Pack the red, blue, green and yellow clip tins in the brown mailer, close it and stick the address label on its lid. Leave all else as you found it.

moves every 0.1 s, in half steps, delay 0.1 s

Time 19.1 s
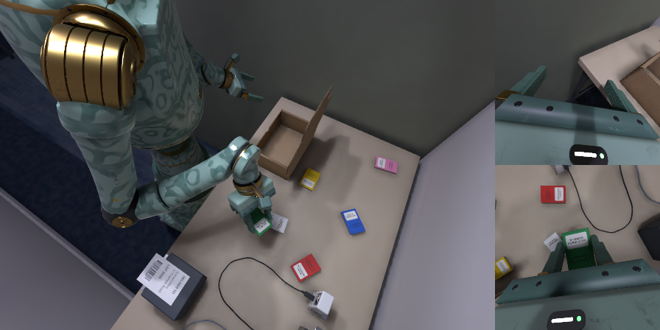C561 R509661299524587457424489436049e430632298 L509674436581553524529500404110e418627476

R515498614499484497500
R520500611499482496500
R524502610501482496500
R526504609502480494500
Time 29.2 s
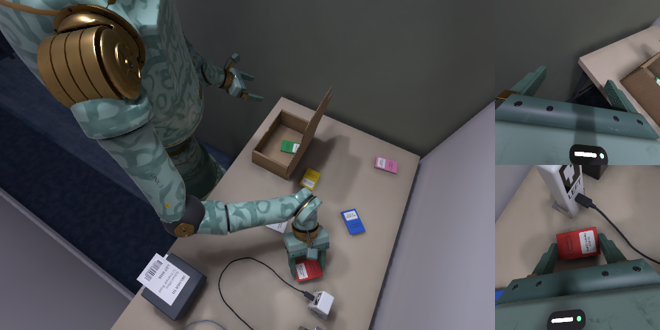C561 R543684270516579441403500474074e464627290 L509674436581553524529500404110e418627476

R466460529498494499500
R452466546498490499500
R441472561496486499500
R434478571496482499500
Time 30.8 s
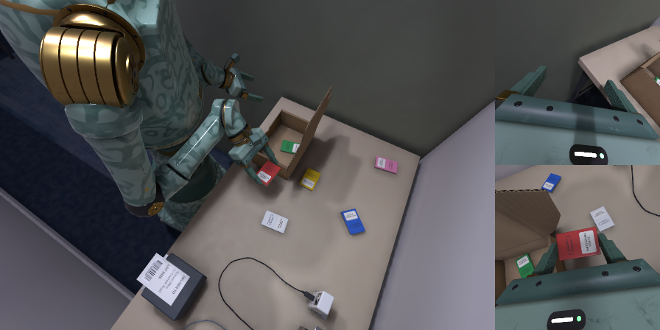C561 R517661340558572461446499416074e442635305 L509674436581553524529500404110e418627476

R548500599503470505500e569506541
R553506598505474506500
R553510597505476506500
R550514589506480506500
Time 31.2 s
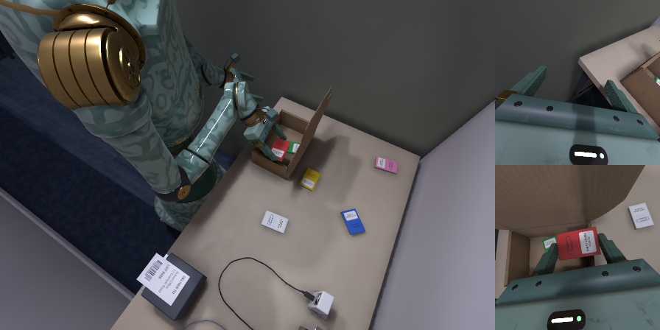C561 R528662361561575474463498407074e456635316 L509674436581553524529500404110e418627476

R543516576506484508500
R534514559506488508500
R523510541505492506500
R514506523503494503500
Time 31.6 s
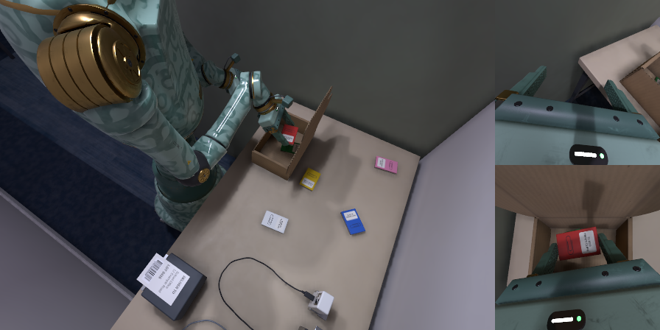C561 R535664374560578481471499404074e464634323 L509674436581553524529500404110e418627476

hold
hold
hold
R498500499500496500500
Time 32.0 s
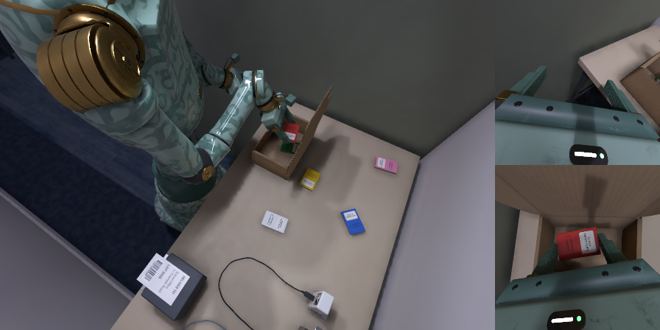C561 R536665376559579483473500404074e467633324 L509674436581553524529500404110e418627476

R494500498500492500500
R493500496501484498500
R491502495501478498500
R494510494502476501500
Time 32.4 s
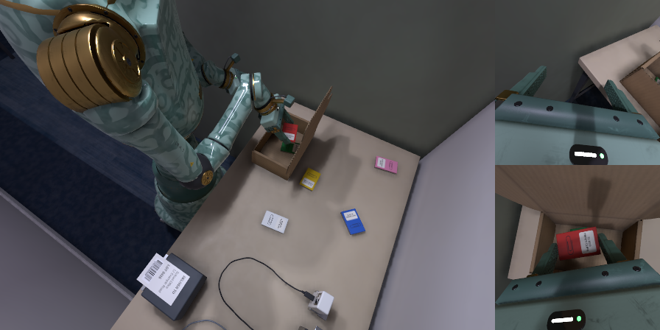C561 R535665375561578490484500401074e467633318 L509674436581553524529500404110e418627476

R499520496502476501500
R508536496500482500500
R516548497500490500500
R521554498
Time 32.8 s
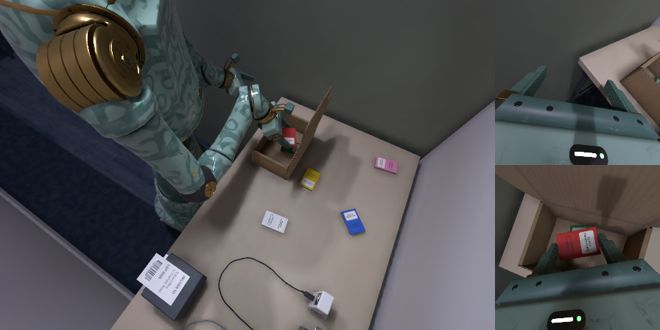C561 R536671374562579498497500400074e469632311 L509674436581553524529500404110e418627476

R523552501500498500500
R519540500
R513530500
R508518500
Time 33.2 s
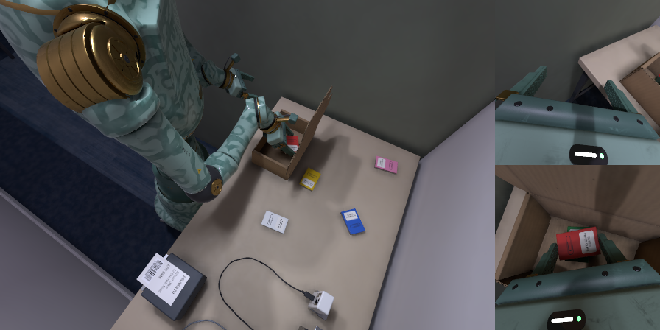C561 R540682374562579499498500400074e473630311 L509674436581553524529500404110e418627476

R504510499
R502504501
hold
hold
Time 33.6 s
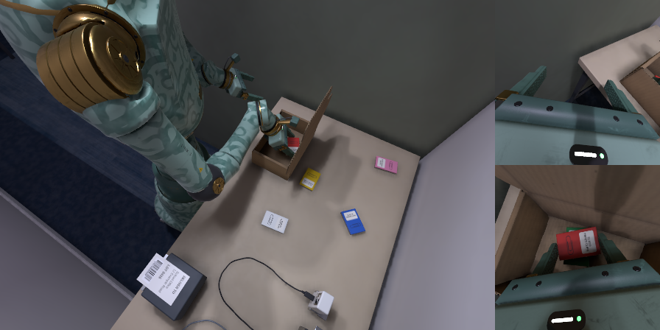C561 R541684374562579499498500400074e474630312 L509674436581553524529500404110e418627476

hold
R498500499500500500517
hold
hold
hold
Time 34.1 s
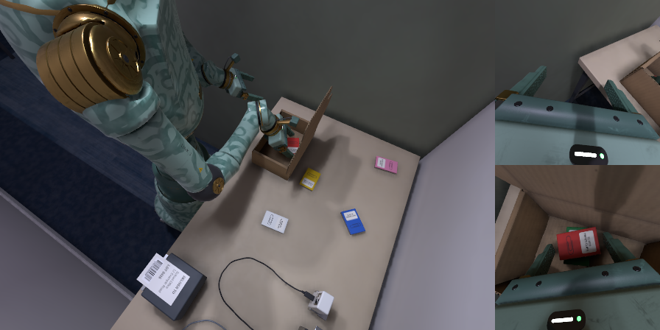C561 R541684374562579499498500400091e474630312 L509674436581553524529500404110e418627476

R500498500
R498496499
R496488501
R490476499
R480462496
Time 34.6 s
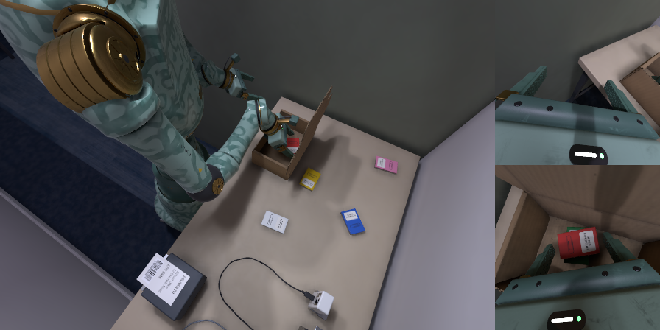C561 R540681374562579499498500400091e473630311 L509674436581553524529500404110e418627476

R471448487499502502500
R461444471498504506500
R454444454498508512500
R449452436497510516500
